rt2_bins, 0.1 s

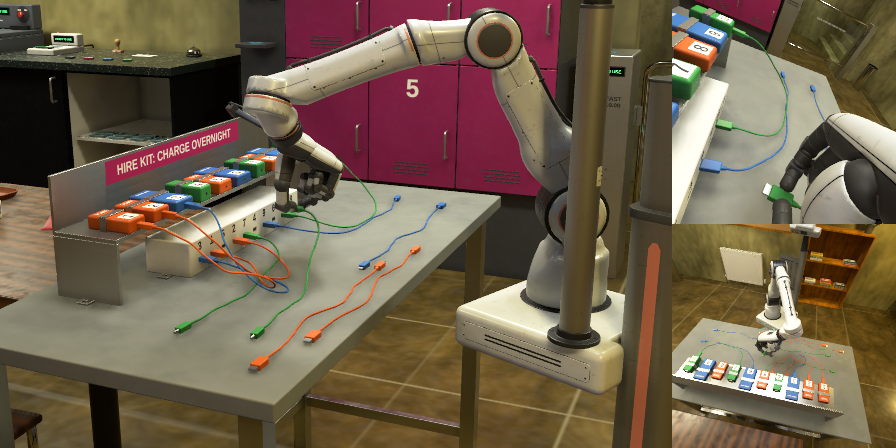R 521 280 902, 16 2 -99, 5 -100 -2, 2, tips 24 50 154, 26 82 157, 9 64 89, -14 61 79, -31 59 72. Base. Camera -864 1466 1401, 70 -66 -28, -68 -73 0

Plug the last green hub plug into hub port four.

0 139 129 118 126 128 145 255 128 128 128 128 128 128 128 128 128 128 128 128 128 128 128 128 128 128
